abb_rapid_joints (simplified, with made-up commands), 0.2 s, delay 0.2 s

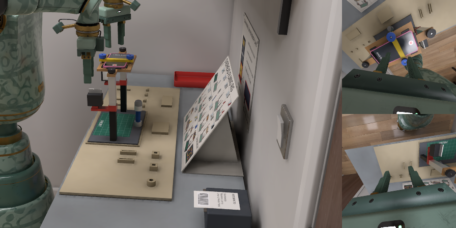R joints 139 59 -126 125 138 -96 81, 379 -269 300, 0 1 -100, -9 100 1, 50. L joints 107 13 -83 98 142 -120 -92, 412 -1 331, 2 0 -100, -64 -77 -1, 45. Torso joints 356. Base. Camera 656 -1549 741, -3 92 -39, 100 5 4
T_ROB_R: MoveAbsJ [139.3,58.6,-126.3,124.8,137.9,-95.7,81.2], v10, fine, tool0;
T_ROB_R: g_MoveTo 49.9;
T_ROB_L: MoveAbsJ [106.6,12.6,-83.3,97.9,141.7,-120.5,-92.2], v10, fine, tool0;
T_ROB_L: g_MoveTo 45.4;
Set_torso [356.2];
Set_base [0.0,0.0,0.0];

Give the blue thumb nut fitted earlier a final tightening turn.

T_ROB_L: MoveAbsJ [115.0,13.5,-92.4,103.2,142.1,-106.9,-55.8], v200, fine, tool0;
Set_base [0.0,0.1,0.0];
